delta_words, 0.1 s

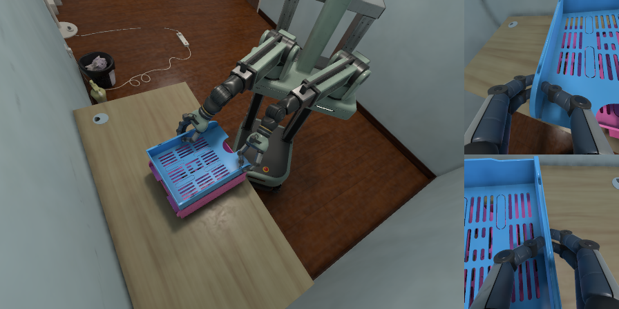R -90 730 493, -54 80 -25, -51 -7 86, 3, tips 0 -3 143, 12 17 146, -12 17 146. L 158 729 382, -41 63 -66, -72 22 66, 3, tips 0 6 144, 12 -14 147, -12 -13 146. Camera 894, 13 85 51, 99 -15 0

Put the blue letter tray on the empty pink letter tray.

R right 1 down 6 away 1 tipnear 1 close 3t500516491i500484494m500483493 L down 8 near 1 tipnear 1 close 3t500478487i500521490m500518492
